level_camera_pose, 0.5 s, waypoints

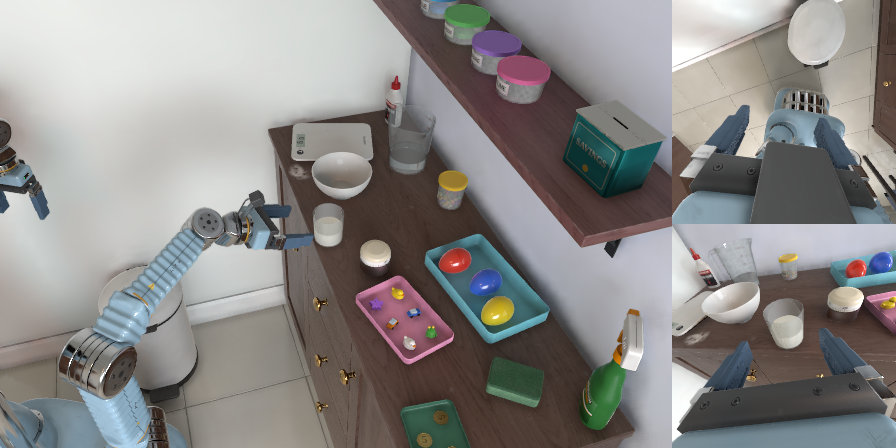R -79 931 983, 80 37 46, 50 0 -87, 94. L -723 966 1067, 0 100 0, 98 0 -20, 94. Camera 1804, 1 69 73, 100 -1 0
R480733496580537546550500413094 L319741517500600500598500480094

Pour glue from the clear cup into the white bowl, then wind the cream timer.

R496742504580538547551500414078
